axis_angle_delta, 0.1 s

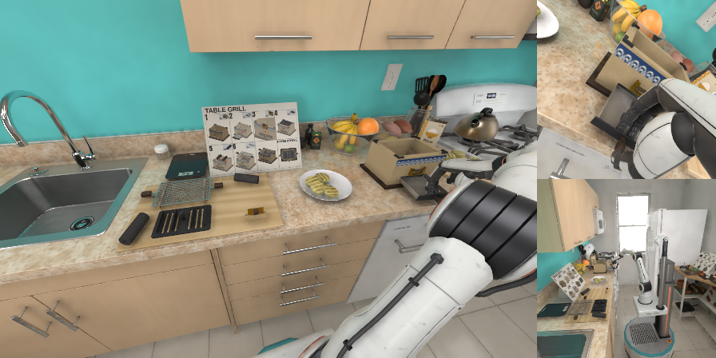R 367 -604 45, 8 -3 -100, 98 -20 8, 26, tips 22 42 176, 34 88 178, 8 89 178, -15 61 79, -31 60 72. Base. Camera 24 129 506, 78 -23 -58, -29 -96 0

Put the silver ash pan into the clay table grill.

position: 0.7 -0.4 0.3; rotation: 0.12 0.23 0.97 1.0; gripper: 1.1; thumb: 0.4 3.4 -1.2; index: -0.3 -2.0 -0.7; middle: -0.1 -1.6 -0.7; ring: 0.0 0.1 0.0; little: 0.1 -0.1 0.1
base: 0.0 0.0 0.0
